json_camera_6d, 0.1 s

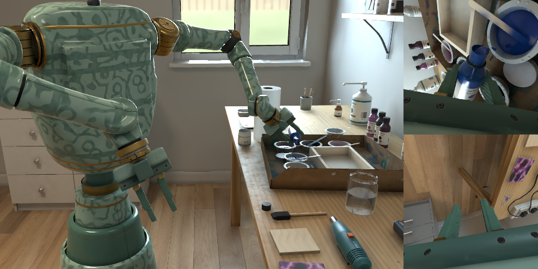R -83 158 810, 42 91 4, 89 -42 18, 35. L 356 8 1472, 73 53 42, -67 67 32, 40. Camera 566, -1 -95 -31
{"right": {"position": [-0.083, 0.158, 0.810], "rotation": [-0.184, 0.038, 0.982, 0.888, -0.423, 0.182], "gripper": 0.035}, "left": {"position": [0.356, 0.008, 1.472], "rotation": [0.114, 0.514, -0.850, -0.669, 0.672, 0.317], "gripper": 0.040}}

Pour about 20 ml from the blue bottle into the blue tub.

{"right": {"position": [-0.083, 0.158, 0.810], "rotation": [-0.184, 0.038, 0.982, 0.887, -0.423, 0.182], "gripper": 0.035}, "left": {"position": [0.359, 0.011, 1.472], "rotation": [0.070, 0.546, -0.835, -0.671, 0.645, 0.366], "gripper": 0.033}}
